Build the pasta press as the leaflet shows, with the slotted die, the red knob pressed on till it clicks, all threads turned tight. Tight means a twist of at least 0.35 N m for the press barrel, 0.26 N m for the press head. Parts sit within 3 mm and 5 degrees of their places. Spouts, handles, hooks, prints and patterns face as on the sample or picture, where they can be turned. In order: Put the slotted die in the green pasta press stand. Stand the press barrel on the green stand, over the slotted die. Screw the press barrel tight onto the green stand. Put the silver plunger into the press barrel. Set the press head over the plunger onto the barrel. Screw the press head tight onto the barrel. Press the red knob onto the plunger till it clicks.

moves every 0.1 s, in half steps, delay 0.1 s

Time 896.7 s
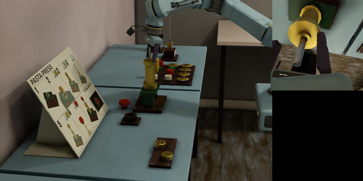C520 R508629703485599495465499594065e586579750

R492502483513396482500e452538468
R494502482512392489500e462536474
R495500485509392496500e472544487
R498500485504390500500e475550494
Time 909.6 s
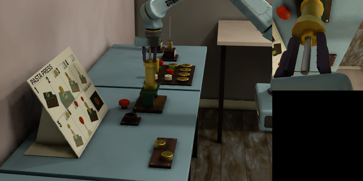C520 R513631698499600500598501519031e586553727

R491500511498386499500e490550546
R489500510500388500500e488554542
R487502506500390500500e485556535
R486502503500390500500e481558531
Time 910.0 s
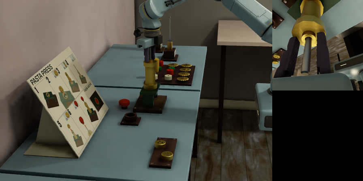C520 R512631701499600500551501586031e584564737

R487500501500388500500e480560525
R485500498500388500500e478560520
R485502493500388500500e475562513
R488502493501388498500e475558506
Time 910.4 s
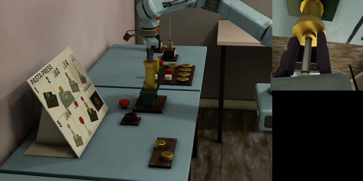C520 R509631702499600499470500595031e580577743

R490500489501388498500e477556502
R491500487500388500500e475554499
R494502487500388500500e476554497
R500502486500390500500e477552495
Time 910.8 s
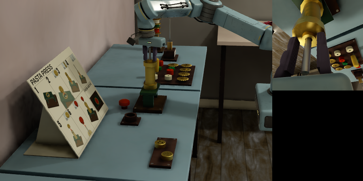C520 R506631700499600499408499540031e575590744

R502500485500388500500e478552493
R504500486500386500500e481552493
R506502487502390501500e484550492
R509502489502390501500e489542495
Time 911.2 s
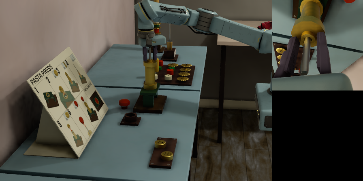C520 R506631697499600499409499458031e571601743

R510502495501400498500e499518502
R510502499501418498500e506494506
R509504501500444500500e507484507
R507502504500468500469e507486507
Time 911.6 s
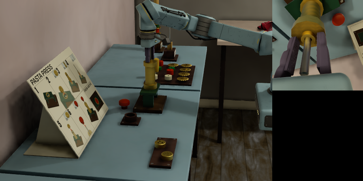C520 R508631696499600499462499408031e570606743

Re506496506
R500500500500498500500
hold
hold
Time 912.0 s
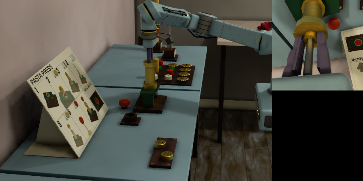C520 R509631696499600499475499403021e571605744

hold
R498502499500504500500
R497502501500522500500
R494502501500548500500
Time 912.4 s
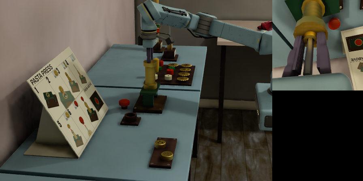C520 R509631696499600499474499403021e571605744

R493502503500578500500e509462501
R492502505500602500500e512456500
R493502507500612500500e513450499
R495502508500614500500e515444495
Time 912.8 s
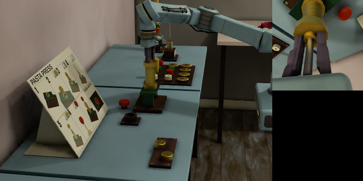C520 R508631697499600499428499431021e573597744

R496502510500616500500e516442493
R499502509500616500500e517442492
R501502510500616500500e518442490
R504502509500614500500e518442486
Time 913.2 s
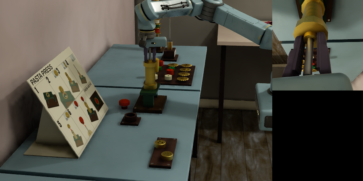C520 R507632699499600499400499510021e576585743

R505502508500612500500e518444483
R507502507500614500500e517446480
R510502504500616500500e518444476
R511502502500614500500e515444472
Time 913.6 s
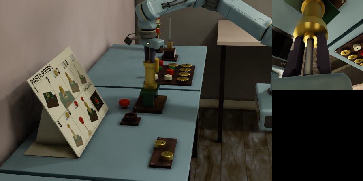C520 R508632701499600499443500582021e580572740

R510502499500614500500e514446466
R511502497500614500500e514448462
R510502495500614500500e512452458
R509502494500614500500e509454456
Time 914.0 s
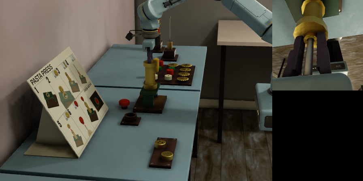C520 R510632701499600500525501597021e583560733

R508502491500616500500e506458452
R505502489500612500500e505464451
R502500489500606500500e501474461
R502500489500596500500e498488480
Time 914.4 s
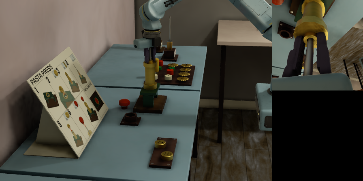C520 R512632699499600500590501543021e585551723

R499500490500580500500e498498492
R498500492500560500500e496502495
R499500494500538500500
hold
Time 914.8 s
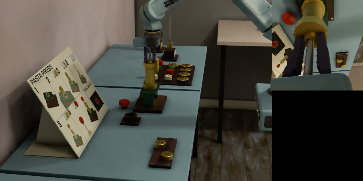C520 R512632698499600500599501484021e585549720

hold
R499500497500498500512
hold
hold
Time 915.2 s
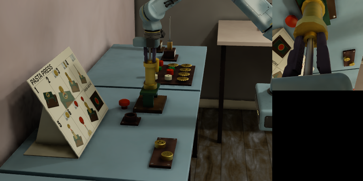C520 R512632697499600500597501477021e585549719

hold
hold
R502500504500484500500e500506514
R507498504501462498531e503518537
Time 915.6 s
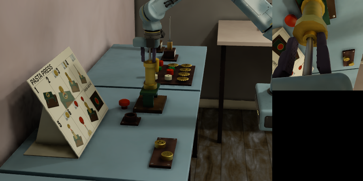C520 R512632697499600500598501478033e585549719

R510498511507436500500e504522543
R509500515512414503500e507516538
R508500517519404507500e513510532
R503500521524406510500e518506532
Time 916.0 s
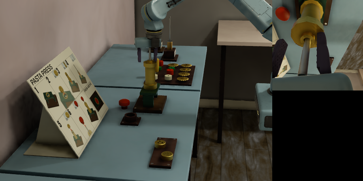C520 R514632699497600504597501523060e586553727

R498500522523408517500e522510540
R492500524521408520500e529518556
R487502520516410524500e530532568
R481504512512410526500e528550579
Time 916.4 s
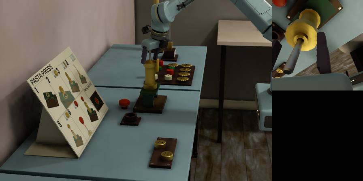C520 R514632704478597514559501581064e591555736

R477506507506414528500e526572587
R476510501502416527500e522594589
R479512499500420523500e518604580
R483512494497424520500e511608566
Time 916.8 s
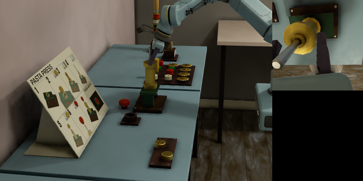C520 R509632706454589498497501600064e597570754

R485510493496436514500e502598546
R489508491496454507500e494570525
R495504492499472502460e492540509
R499500494500488500460e496514502
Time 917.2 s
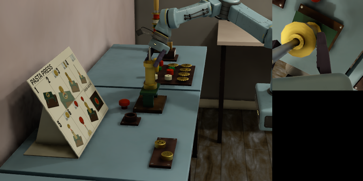C520 R506634705451583473452500588064e598590764

R499500497500498500460
R501500498500500500490
R501500498500500500490
R501500498500500500490
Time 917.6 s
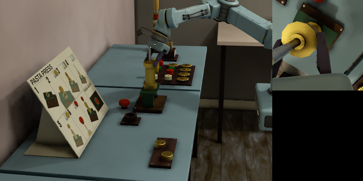C520 R506634704453583471447500585054e598592765

R501500498500506500500
R504500500500518500500
R506500501500532500500
R511500502500548500500e506442480
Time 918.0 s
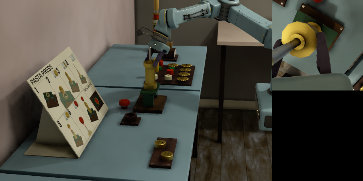C520 R506634705451583474453500588054e599589764

R513500501500560500500e503428469
R514502500500562500500e496422457
R515502498501562498500e488424448
R514502497501564498500e482428439
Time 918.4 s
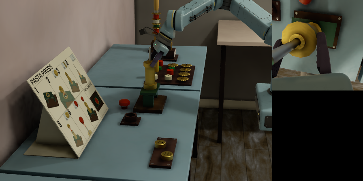C520 R509634705444583495491501600054e599575758

R515502495500568500500e475428427
R516502493500570500500e469432417
R516502489500572500500e465440412
R515500488500572500500e464450411
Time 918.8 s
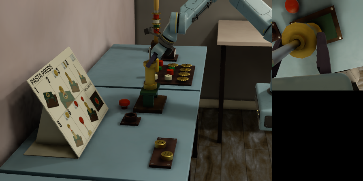C520 R512635705448583520537501593055e594561745

R513500487500568500500e465460412
R511498486500560500500e469470422
R508498486500546500500e475482442
R505498492500534500500e483488459
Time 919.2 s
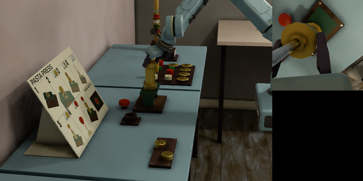C520 R515635703463584540575501567055e588553729

R501498494500518500500e492494476
hold
hold
R499498497500504500514
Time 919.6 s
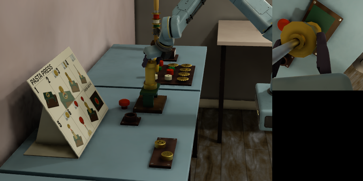C520 R515636702469584544583501556055e586551724

hold
hold
hold
hold
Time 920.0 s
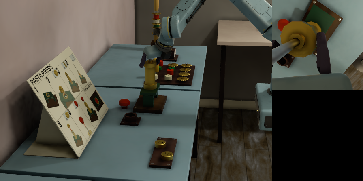C520 R515635702470584545584501555069e585551723

R499498497
R502496497
R510492492
R516488486
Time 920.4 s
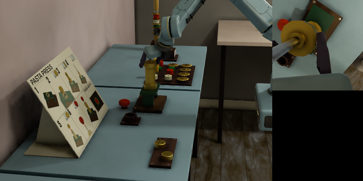C520 R516635701470584545584501555069e586551723

R517486473502502501500
R518486457504506500500e494484464
R504492437510510504500e475494442
R485504427513512506500e454510419
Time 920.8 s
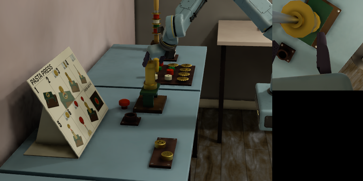C520 R519632693471583548585500552069e586547718

R459522430517516506500e435530412
R441536444519518507500e425552413
R431550471518518509500e428568427
R427560497518518509500e433578444
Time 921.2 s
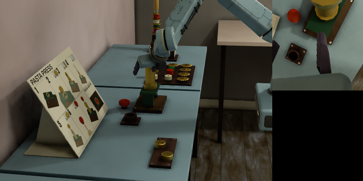C520 R509638680474575561591499541069e573554700

R429568524519520507500e438586456
R435572540519520507500e445588468
R448572545518518509500e454584476
R458572545516516508500e464574468
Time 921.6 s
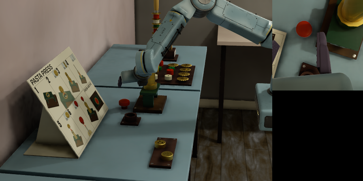C520 R495653685480564574596499526069e559571690

R472558534513512506500e475556468
R485540521510508504500
R493522512
hold
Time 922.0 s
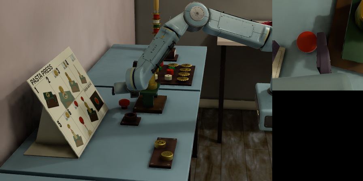C520 R490664692485556581598500518069e553584684

R499500502
hold
R500500500500500500487
R499506502
R498516503
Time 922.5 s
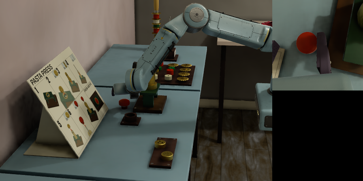C520 R490664692485556581598500518068e553585684

R496530507
R494542510
R494544510
R493534507499500502500
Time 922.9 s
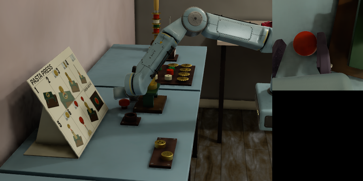C520 R489670693485556581598500518056e551590684

R495522504
R496514502
R497506501
R497502501
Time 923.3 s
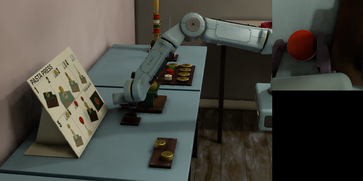C520 R488676694485557581598501518056e550594684

hold
R500500500500500500460
R500500500500500500460
R500500500500500500460
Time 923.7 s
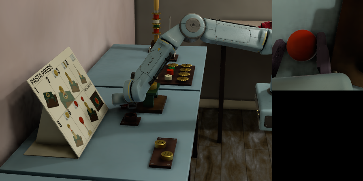C520 R487676695485557581598501518052e550595684

R500500500500500500490
R500500500500500500490
R500496500500500500490
R500492500
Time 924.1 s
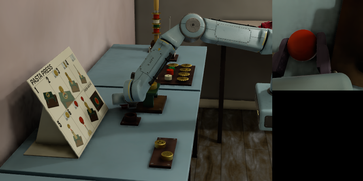C520 R487676695485557581598501518044e550595684

R500482500e503490507
R500470500e505482508
R500458500e508470505
R500450500e510466504
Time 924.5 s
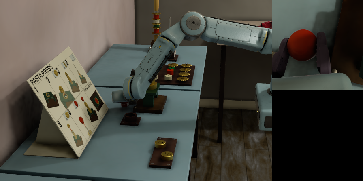C520 R487673694485557581598501518044e551592685

R502458501
R502472501
R500486500
hold
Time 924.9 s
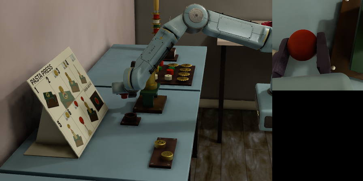C520 R488664694485557581598501518044e553586685

hold
R500486500502494501500
R504470500502488501500
R510444499500480500500e524442527
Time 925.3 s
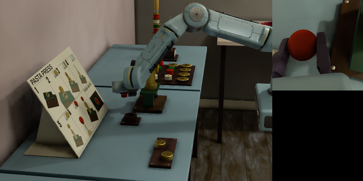C520 R487662694483556581598501520044e553584686

R513422501498470499500e538418538
R518406502500464500500e551406543
R522400499500462500500e560406544
R523396498500462500500e568408545
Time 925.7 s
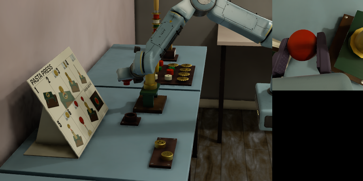C520 R490646694466556576592501540044e561568692

R523396498500462500500e574414544
R523400498500462500500e579420543
R525402497500462500500e585424541
R529408499500464500500e585432537
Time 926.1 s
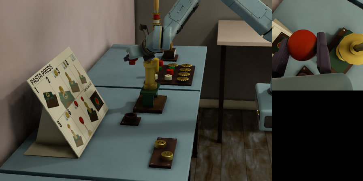C520 R495624694446556563576501565044e577549702

R527422498500468500500e581444529
R521446501500476500500
R513466501500486500500
R506486501501494498500
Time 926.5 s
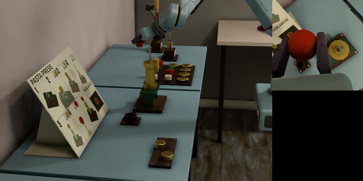C520 R501607693432555548558501581044e594537708

hold
R500500500
hold
R500500500
R505502508
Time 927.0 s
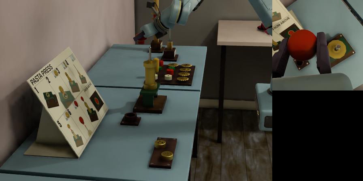C520 R502605693431555547556500583044e597535708

R510504514
R520506524497500501500
R526508533
R529510537e525492520
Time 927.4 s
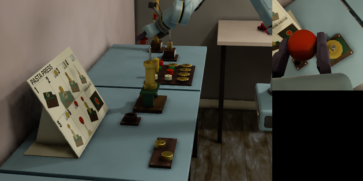C520 R504606696431555546556501583044e599534709

R525512535
R519516526
R512518515
R504518505
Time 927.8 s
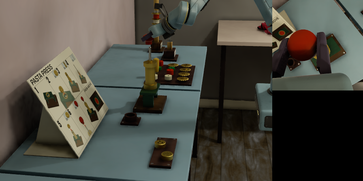C520 R510608703431556546556502583044e604533712

R501516503
R500514500
R500512500
R500510500
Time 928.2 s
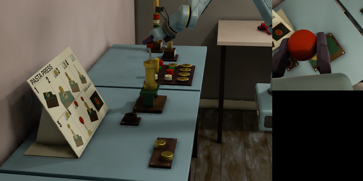C520 R510612704431556546556501583044e602534713

R500506500
hold
hold
hold
R500504500
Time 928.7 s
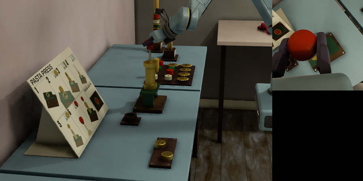C520 R510613704431556546556501583044e601535714

R500508500
R498512499501500498500
R499516502502500497500
R498522503503500495500
